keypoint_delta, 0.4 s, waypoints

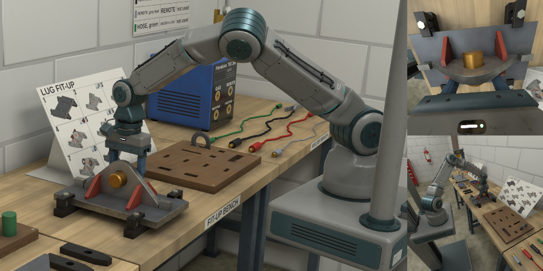R -159 614 1650, 0 100 1, -88 -1 47, 69. Base. Camera 1524, 2 29 96, 100 -6 0

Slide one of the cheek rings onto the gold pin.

R499500500514500494491501506 B500500500
